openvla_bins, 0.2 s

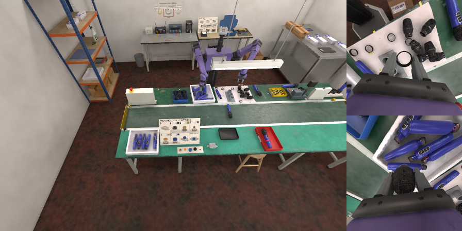R 366 -340 1964, 2 64 77, 55 -65 53, 53. L 878 -449 1999, 15 49 86, 81 44 -39, 42. Base. Camera 1481, -2 -64 -77

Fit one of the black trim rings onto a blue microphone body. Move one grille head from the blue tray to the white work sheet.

169 116 141 128 102 98 116 128 128 128 128 128 128 87 128 128 128
